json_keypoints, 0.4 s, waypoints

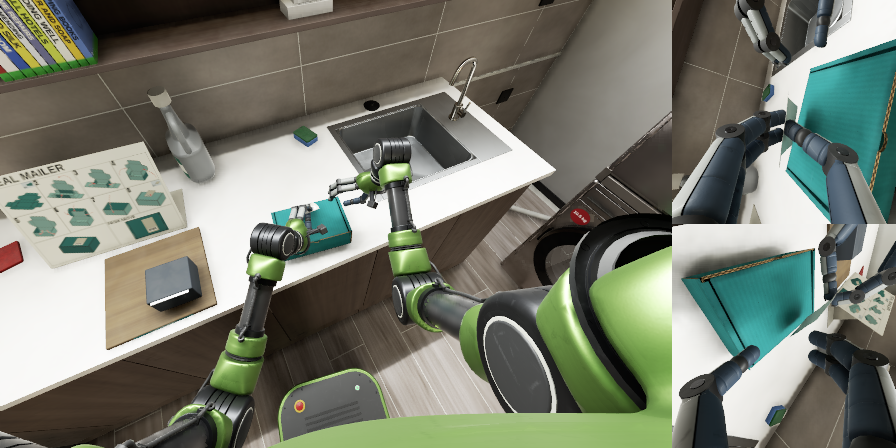R 617 -171 1066, 23 72 -65, 4 67 75, 53, tips 0 -36 145, 12 35 147, -12 34 147. L 587 -61 1074, 86 -36 -36, -45 -17 -88, 0, tips 0 7 144, 12 -4 146, -12 -5 146. Base. Camera 102 -19 1742, 53 -14 -84, -26 -97 0
{"right": {"points": [589.8, -257.9, 1144.4, 615.9, -195.8, 1038.6, 618.6, -147.1, 1093.2], "thumb": [0.0, -35.5, 145.3], "index": [11.5, 35.0, 147.1], "middle": [-11.5, 34.4, 146.6]}, "left": {"points": [484.5, -17.3, 1117.9, 582.9, -62.7, 1065.4, 591.8, -59.3, 1083.0], "thumb": [0.0, 6.6, 143.7], "index": [11.5, -4.5, 145.7], "middle": [-11.5, -5.2, 145.8]}, "base": [0.0, 0.0, 0.000]}

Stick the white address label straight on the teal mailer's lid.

{"right": {"points": [589.8, -258.1, 1144.4, 615.9, -195.8, 1038.8, 618.5, -147.5, 1093.0], "thumb": [0.0, -35.3, 145.3], "index": [11.5, 34.7, 147.1], "middle": [-11.5, 34.1, 146.5]}, "left": {"points": [493.6, -43.5, 1113.9, 591.2, -90.7, 1061.6, 600.3, -87.0, 1079.0], "thumb": [0.0, -11.4, 133.8], "index": [11.5, 13.5, 135.7], "middle": [-11.5, 13.0, 135.8]}, "base": [-0.1, -0.1, -0.001]}
